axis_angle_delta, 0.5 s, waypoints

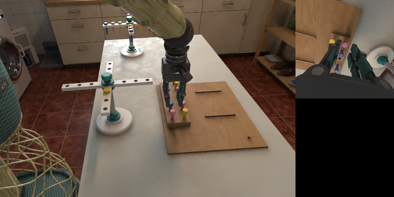R 757 -49 131, 0 -1 -100, -100 4 0, 30. Base. Camera 624 -602 573, 6 78 -62, 99 -10 -2

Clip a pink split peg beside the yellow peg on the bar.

position: 0.0 0.0 -4.4; rotation: 0.55 -0.81 -0.22 0.2
base: 0.0 0.0 0.0
